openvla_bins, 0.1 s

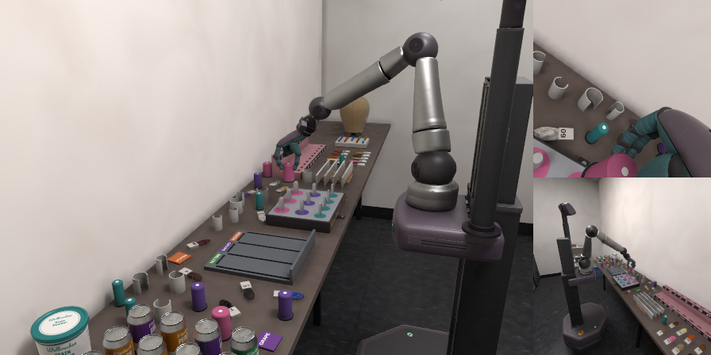R 75 -40 1528, 4 95 32, -92 -9 38, 33, tips 15 21 124, 23 68 126, 6 70 126, -10 43 56, -22 42 51. Base. Camera 642, -3 -94 -33

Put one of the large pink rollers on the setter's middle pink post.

128 128 127 128 129 128 49 128 128 128 129 127 128 128 128 128 128 128 128 128 128 128 128 128 128
